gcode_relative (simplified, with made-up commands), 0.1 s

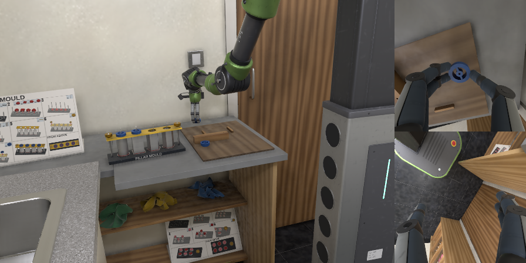R 180 -160 904, 26 16 -95, 72 62 30, 126, tips 0 -75 146, 12 74 147, -12 74 147. L 678 351 925, 2 1 -100, 96 -29 1, 32, tips 0 25 145, 12 -25 147, -12 -24 146. Base. Camera -814 583 1384, 93 -14 -33, -17 -98 -6

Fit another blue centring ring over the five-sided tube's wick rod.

T1 G91 G1 X-0.3 Y0.0 Z0.1
T2 G91 G1 X-13.6 Y13.7 Z11.3 A0.2 B0.7 C0.7 S17.2
